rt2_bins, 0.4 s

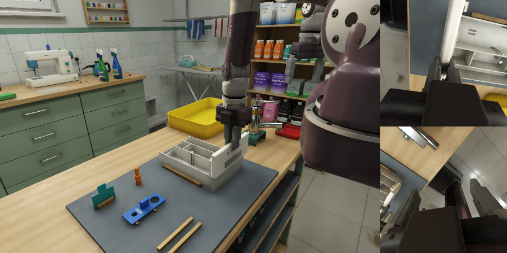R 267 -334 307, 1 0 -100, -65 -76 -1, 94. L 358 -25 150, -1 1 -100, 100 0 -1, 14. Base. Camera 59 506 473, 61 -69 -40, -76 -65 -3

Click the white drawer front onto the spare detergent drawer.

0 128 128 128 128 128 128 0 127 126 127 130 127 127 255 128 128 128
